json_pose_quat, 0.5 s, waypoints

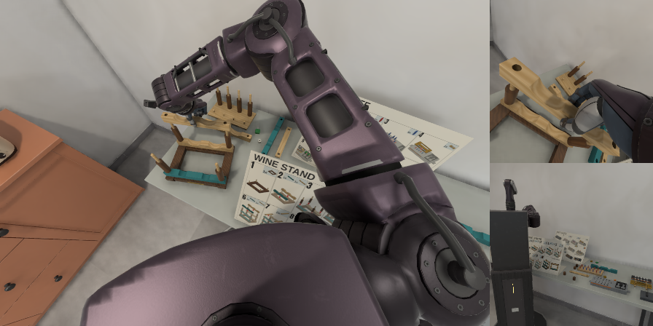R 542 61 193, -7 4 -100, 91 -41 -8, 19, tips 12 23 104, 19 55 106, 5 56 105, -8 36 47, -18 35 43. Base. Camera 113 -16 643, 44 -11 -89, -23 -97 0
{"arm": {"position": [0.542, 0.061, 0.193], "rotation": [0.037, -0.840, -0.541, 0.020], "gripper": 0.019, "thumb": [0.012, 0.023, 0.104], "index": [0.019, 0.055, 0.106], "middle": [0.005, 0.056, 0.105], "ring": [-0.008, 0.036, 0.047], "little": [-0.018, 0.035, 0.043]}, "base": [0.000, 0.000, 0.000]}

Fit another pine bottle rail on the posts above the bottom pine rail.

{"arm": {"position": [0.541, 0.062, 0.170], "gripper": 0.005, "thumb": [0.014, 0.039, 0.100], "index": [0.019, 0.046, 0.103], "middle": [0.005, 0.049, 0.103], "little": [-0.018, 0.034, 0.044]}}
